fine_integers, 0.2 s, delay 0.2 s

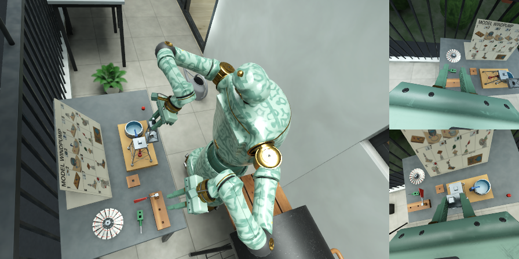R 518 -50 311, 53 0 -85, -1 -100 -1, 29. L 545 300 373, 70 -14 -70, -20 -98 -1, 27. Base. Camera 682 461 1144, -33 -45 -83, -93 32 20
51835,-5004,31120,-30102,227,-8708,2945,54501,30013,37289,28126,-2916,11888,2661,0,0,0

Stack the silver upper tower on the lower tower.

52660,-4994,31059,-30204,213,-8703,1945,54487,30021,37285,28126,-2915,11886,2661,0,2,-2
